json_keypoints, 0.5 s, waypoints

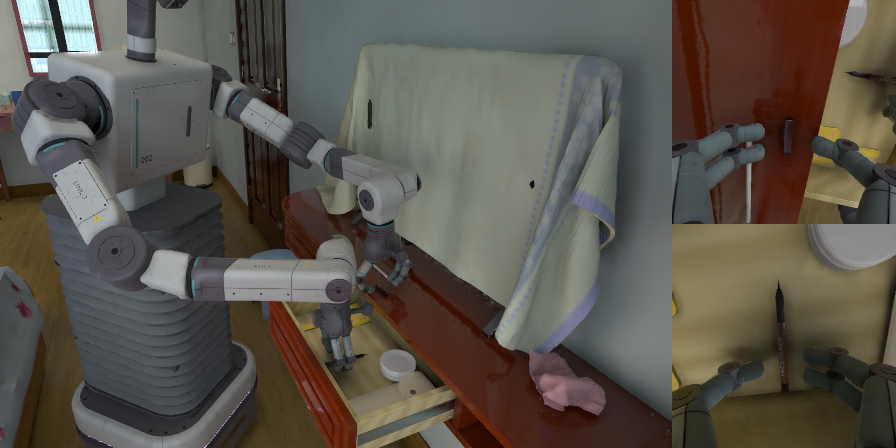R 649 -162 13, 0 0 -100, 68 -73 0, 37, tips 0 -28 129, 12 26 131, -12 26 131. L 704 6 112, 8 10 -99, -63 -76 -13, 44, tips 0 35 130, 12 -26 130, -12 -26 130. Camera 923 -860 656, -34 85 -40, 93 38 2
{"right": {"points": [649.2, -161.9, 133.1, 629.8, -141.1, 13.1, 668.8, -182.6, 13.1], "thumb": [0.0, -28.1, 129.5], "index": [11.5, 26.0, 130.7], "middle": [-11.5, 25.9, 130.6]}, "left": {"points": [694.9, -6.7, 231.0, 683.5, -19.0, 107.9, 724.3, 30.3, 116.1], "thumb": [0.0, 35.3, 129.7], "index": [11.5, -26.3, 130.4], "middle": [-11.5, -26.3, 130.4]}}

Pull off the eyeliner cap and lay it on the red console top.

{"right": {"points": [649.3, -162.6, 232.1, 627.4, -139.0, 112.2, 671.1, -185.6, 112.0], "thumb": [0.0, -31.4, 129.9], "index": [11.5, 30.3, 131.1], "middle": [-11.5, 30.1, 131.1]}, "left": {"points": [683.2, -31.2, 298.2, 672.0, -43.4, 175.0, 712.8, 5.9, 183.3], "thumb": [0.0, 31.1, 129.2], "index": [11.5, -29.8, 130.3], "middle": [-11.5, -30.2, 130.3]}}
